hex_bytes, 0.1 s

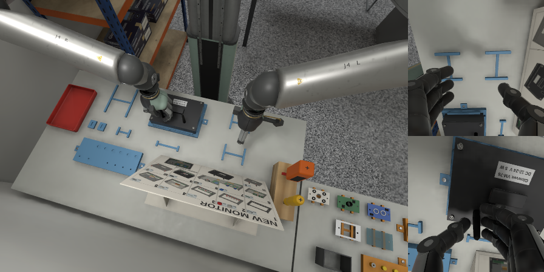R -181 704 356, 1 100 0, 100 -1 2, 15, tips 0 -18 145, 23 15 146, 0 15 147, -23 15 147. L 130 659 267, 1 100 1, -36 1 -93, 69, tips 0 44 145, 23 -43 147, 0 -43 147, -23 -43 147. Base. Camera 789, -2 94 35, 100 2 0

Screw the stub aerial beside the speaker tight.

800800800800800800FFF80080F7FE8007F28018007E48018007ED801800800800800800800739800800800800800800800800800800800800800800800
